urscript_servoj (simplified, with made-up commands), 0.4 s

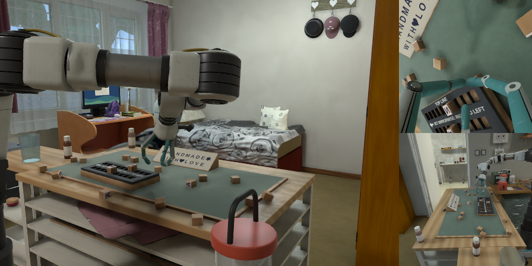R joints 84 61 -97 106 -93 45 29, 560 -124 89, 36 44 -82, -87 -16 -47, 26, tips 0 -7 199, 6 4 199, -39 23 200. Torso joints 486. Base. Camera -362 -863 398, 84 52 -17, 53 -85 0
servoj([1.4623, 1.0604, -1.6848, 1.8537, -1.6299, 0.7807, 0.5075])
rq_move(217)
set_thumb([0.000, -0.007, 0.199])
set_index([0.006, 0.004, 0.199])
set_middle([-0.039, 0.023, 0.200])
set_torso([0.486])
set_base([0.000, 0.000, 0.0000])

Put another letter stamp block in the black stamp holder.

servoj([1.5001, 1.1243, -1.6890, 2.0920, -2.2164, 1.0010, 1.4278])
set_thumb([0.000, -0.006, 0.199])
set_middle([-0.038, 0.022, 0.200])
set_base([0.000, 0.000, -0.0001])
